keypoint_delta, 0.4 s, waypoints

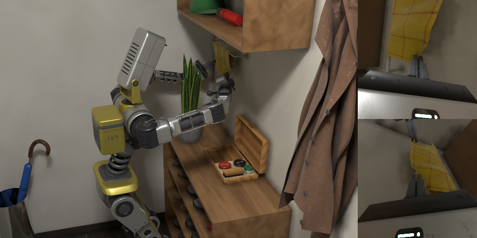R 246 646 1989, 15 -28 95, -55 -82 -15, 2. L 195 633 2190, 84 -53 -14, 54 83 15, 2. Base. Camera 1054, 0 41 91, 100 1 0

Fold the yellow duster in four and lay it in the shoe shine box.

R479421492498536504512538509 L472424503509528484518532488 B500500500
